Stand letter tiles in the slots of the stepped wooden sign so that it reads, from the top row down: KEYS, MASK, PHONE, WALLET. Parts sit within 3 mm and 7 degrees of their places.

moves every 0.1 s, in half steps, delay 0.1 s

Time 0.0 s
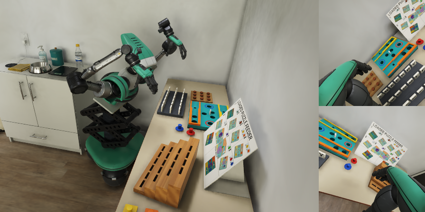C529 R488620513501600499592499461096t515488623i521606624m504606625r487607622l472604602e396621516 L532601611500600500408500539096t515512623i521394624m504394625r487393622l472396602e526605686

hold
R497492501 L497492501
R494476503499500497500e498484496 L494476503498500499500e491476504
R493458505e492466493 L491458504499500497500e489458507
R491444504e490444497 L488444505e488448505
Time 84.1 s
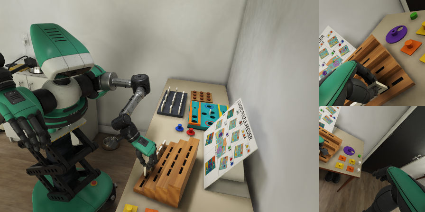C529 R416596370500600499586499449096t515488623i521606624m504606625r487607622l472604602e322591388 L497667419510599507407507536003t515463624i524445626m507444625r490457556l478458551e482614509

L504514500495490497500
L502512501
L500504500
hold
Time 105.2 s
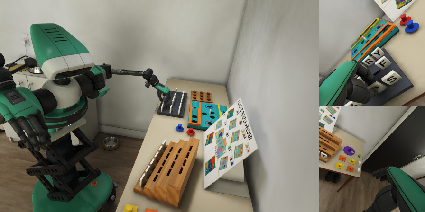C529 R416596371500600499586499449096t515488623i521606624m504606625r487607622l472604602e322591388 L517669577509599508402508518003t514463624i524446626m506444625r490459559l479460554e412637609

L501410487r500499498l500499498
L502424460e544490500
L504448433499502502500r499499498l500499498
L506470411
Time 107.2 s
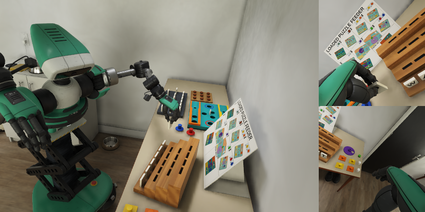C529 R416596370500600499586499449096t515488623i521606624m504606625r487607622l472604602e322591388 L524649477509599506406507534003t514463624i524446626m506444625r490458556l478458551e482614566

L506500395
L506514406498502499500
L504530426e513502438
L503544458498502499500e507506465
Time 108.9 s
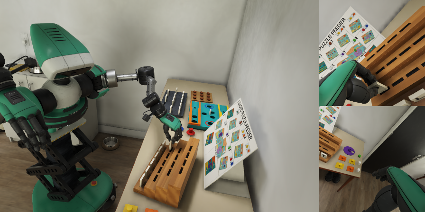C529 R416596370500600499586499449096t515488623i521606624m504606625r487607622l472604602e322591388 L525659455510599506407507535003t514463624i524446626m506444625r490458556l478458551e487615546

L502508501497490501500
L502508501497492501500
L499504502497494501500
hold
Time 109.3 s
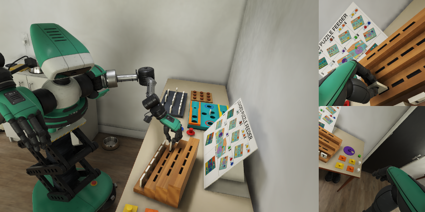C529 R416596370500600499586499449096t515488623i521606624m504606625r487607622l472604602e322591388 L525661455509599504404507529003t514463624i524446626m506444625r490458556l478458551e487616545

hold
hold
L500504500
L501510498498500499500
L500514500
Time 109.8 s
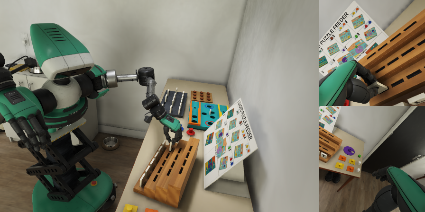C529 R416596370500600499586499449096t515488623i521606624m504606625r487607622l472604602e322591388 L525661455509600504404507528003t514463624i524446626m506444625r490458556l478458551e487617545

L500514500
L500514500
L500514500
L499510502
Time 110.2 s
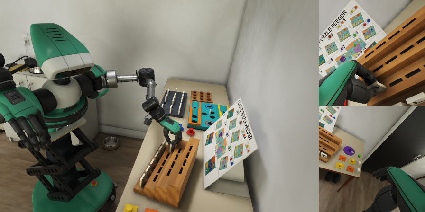C529 R416596370500600499586499449096t515488623i521606624m504606625r487607622l472604602e322591388 L525665455509600503404508528003t514463624i524446626m506444625r490458556l478458551e487618546

hold
hold
hold
L500500500t503488496i499507497m500504498r500499500
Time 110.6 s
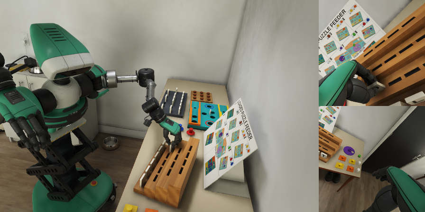C529 R416596370500600499586499449096t515488623i521606624m504606625r487607622l472604602e322591388 L525665455509599503404508528003t514463624i524446626m506444625r490458556l478458551e487618546

Lt501496499i500502499m500501499
L497500501t500501500i500499500m500499500r500501500
Lt500501500i499499500m500499500r500501500
Lt500502500i499498500m500498500
Lt500502500i499498500m500498500
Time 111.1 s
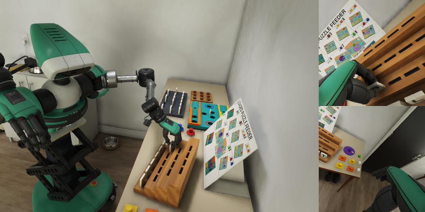C529 R416596370500600499586499449096t515488623i521606624m504606625r487607622l472604602e322591388 L525665455509600503404508528007t514465625i523444626m506442625r490458556l478458551e487618546

Lt500504500i500496500m500496500
L500486500t500502500i500495500m500498500r500501502l500501501
L500466500t501498500i500498499m500501500r500501504l501503503
L501450514t501503500i500494499m500497500r500501503l501502505
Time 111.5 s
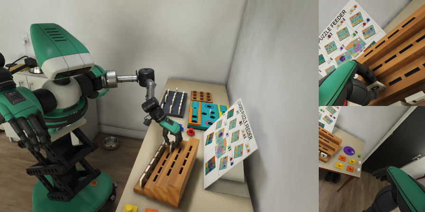C529 R416596370500600499586499449096t515488623i521606624m504606625r487607622l472604602e322591388 L525662455509599503404508528013t514468625i523440626m506440625r490459558l478460552e487617546

L501444535i500496500m500496500r500500506e493476533
L501454565l500500502
L501476593r500501503l500500502
L501490609r500500502
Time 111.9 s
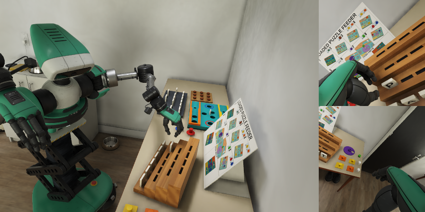C529 R416596370500600499586499449096t515488623i521606624m504606625r487607622l472604602e322591388 L525653468510599503404508528020t515471625i523436626m506436625r490460563l478461556e485615558

L502494612502498501500r500500502l500500502
L502496612
L502496612l501500502
L502498612502498501500r500500501
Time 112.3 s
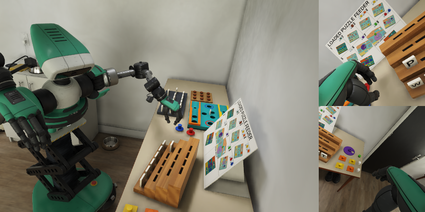C529 R416596370500600500586499449096t515488623i521606624m504606625r487607622l472604602e322591388 L526652492510599504404508527020t515471625i523436626m506436625r490460565l478461558e475619579

L502498612
L502498612502498501500
L502498612502496501500
L502496612
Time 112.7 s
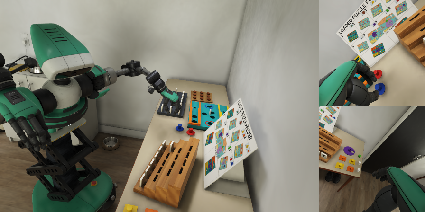C529 R416596371500600499586499449096t515488623i521606624m504606625r487607622l472604602e322591388 L526652516510599505404508525020t515471625i523436626m506436625r490460566l479461559e460623595

L502498612502498501500
L502500612502498501500e427520543
L502500612502496501500e429524535
L502500612e431524527
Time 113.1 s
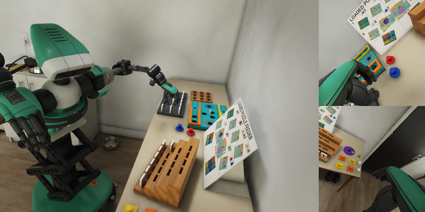C529 R416596370500600499586499449096t515488623i521606624m504606625r487607622l472604602e322591388 L526652540509599506403507524020t515471625i523436626m506436625r490460566l479461559e444627605

L502500612502496501500e433522524
L502502612
L503502610503498499500
L502504612503498499500
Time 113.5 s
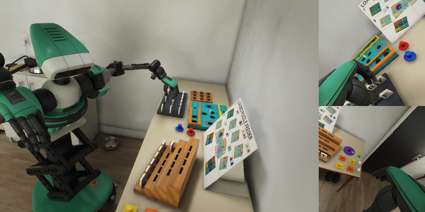C529 R416596371500600499586499449096t515488623i521606624m504606625r487607622l472604602e322591388 L527652564509599507403507522020t515471625i523436626m506436625r490460566l479461559e430631609

L502504612503496499500e460516505
Re498496503 L502502612e466518503
L502504612500498500500e474514501
L503504615500498500500e478508501
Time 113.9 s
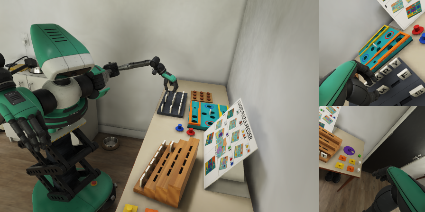C529 R416595370500600499586499449096t515488623i521606624m504606625r487607622l472604602e322590389 L527653588509599507402507520020t515471625i523436626m506436625r490460566l479461559e423634610

L501508614502498501500e488506500
L503504610503498499500e496504500
L503506610e503502499
L502516605e507500500
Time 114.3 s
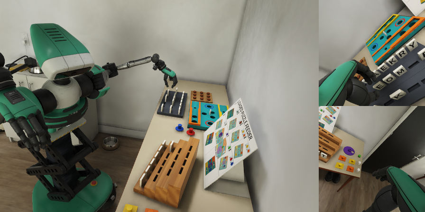C529 R416596370500600499586499449096t515488623i521606624m504606625r487607622l472604602e322590388 L528655612508599508402507519020t515471625i523436626m506436625r490460566l479461559e422635610

L502528592e507500500
L501544563e503508499
L501552531501498498500e493510500
L498542511e490508501
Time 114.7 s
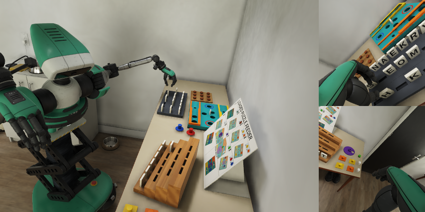C529 R416596371500600499586499449096t515488623i521606624m504606625r487607622l472604602e322590388 L528663626509599508402507519020t515471625i523436626m506436625r490460566l479461559e422636609

L499518502e497506498
hold
hold
L500502500
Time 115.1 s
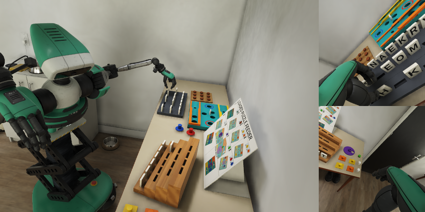C529 R416596371500600499586499449096t515488623i521606624m504606625r487607622l472604602e322590388 L528666626509599508402507519020t515471625i523436626m506436625r490460566l479461559e421637609

L497514498
L494526499t500496500i501505500m500503500
L494532499501500503500t500494500i501507500m500505500
L498532499t500494500i500507499
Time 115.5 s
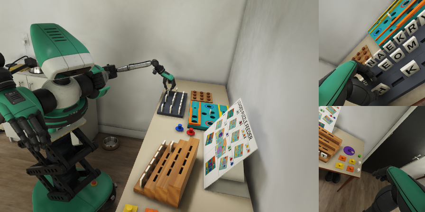C529 R416596371500600499586499449096t515488623i521606624m504606625r487607622l472604602e322590388 L527671626508599509402507519014t515468625i524440626m506438625r490460566l479461559e420638609

L500522500500500500500t500494500i500508499m500505500
L500512500t500495500i500506500m500505500
Lt500498500i500502500m500505500
Lt500497499m500501500
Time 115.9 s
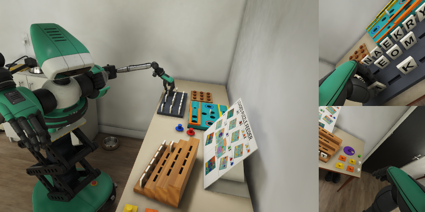C529 R416596370500600499586499449096t515488623i521606624m504606625r487607622l472604602e322590388 L527673626509599509402507519005t514465625i525445626m506444626r490460566l479461559e420638609

Lt501491497i499505498m500502498r500500499
Lt502486495i498507497m500504497r500500497l500500498
Lt502483495i498509497m500507497
Lt502484495r500500497l501500497
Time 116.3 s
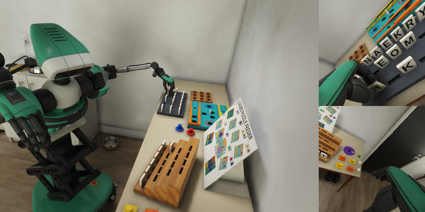C529 R416596370500600499586499449096t515488623i521606624m504606625r487607622l472604602e322590388 L527674626508599509402507519003t515463624i524445626m506443625r490460564l479461558e420638609

Lt502485495r500500497
Lr500500497l501499498
L500498500r500500497l500500498
L500480500
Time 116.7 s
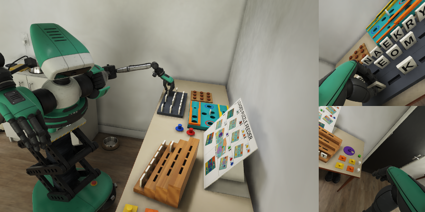C529 R416596370500600499586499449096t515488623i521606624m504606625r487607622l472604602e322590388 L527674626508599509402507519003t515463625i525445626m507444625r490460561l479460555e420638609

L501456498r500499497l500500498
L501428491
L498414476e511488502
L497432445m499507496r500499498l500499498
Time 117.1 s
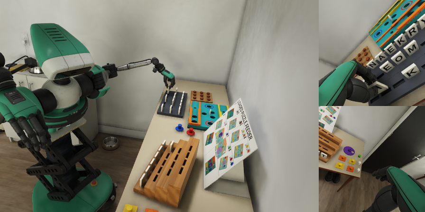C529 R416596371500600499586499449096t515488623i521606624m504606625r487607622l472604602e322590388 L527660624508599509402507519003t515463625i525445626m507443625r490459558l479460553e421635610

L497460417
L497480401
L497486394500502500500r499499499l500499499e497498501
L495490389e507500500
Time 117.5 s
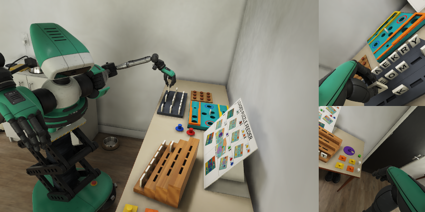C529 R416596370500600499586500449096t515488623i521606624m504606625r487607622l472604602e322590388 L526654604509599509402507519003t515463625i525446626m506444625r490458556l478459551e420634610

L495490389497504501500
L495490389497504501500
L494492390
L497490390500504500500e534492497
